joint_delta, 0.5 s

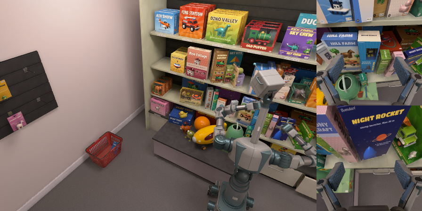R joints 78 59 -48 126 42 -90 -120, 599 -301 863, 75 -12 -65, -15 -99 0, 96. L joints 113 13 -62 102 40 -91 -120, 625 -52 1077, 88 -25 -41, -28 -96 0, 96. Torso joints 144. Base. Camera -1153 246 2153, 74 32 -59, 39 -92 0

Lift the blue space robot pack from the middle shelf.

L489490489468497516494500
